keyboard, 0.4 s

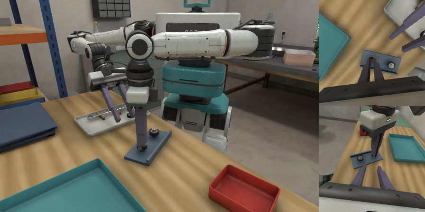R -109 300 584, 43 67 -60, -81 0 -58, 42. L -50 327 488, -1 100 0, 5 1 100, 12. Base. Camera 1175, 0 42 91, 100 0 0

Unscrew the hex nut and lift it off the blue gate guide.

L> w1 q50 x3
